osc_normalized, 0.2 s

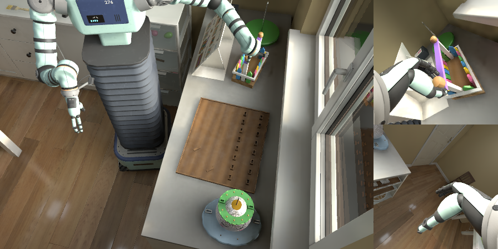R 456 -100 365, 0 0 -100, 100 0 0, 81, tips 13 -10 103, 18 89 104, 3 90 105. L 24 651 205, 0 0 -100, 99 -16 0, 36, tips 13 -15 105, 18 -64 106, 3 -63 106. Base. Camera 1137 318 1405, -52 0 -85, 5 100 -3

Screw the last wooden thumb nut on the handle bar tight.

[0.000, 0.000, 0.000, 0.000, 0.000, 0.000, -1.00, 0.000, 0.000, 0.000, 0.000, 0.000, 0.000, 0.000, 0.000, 0.000, 0.000, -0.007, 0.002, -0.002, 0.001, 0.083, 0.10, 0.000, 0.000, 0.000, 0.000, 0.000, 0.000, 0.000, 0.000, 0.000, 0.000, 0.000, 0.000]
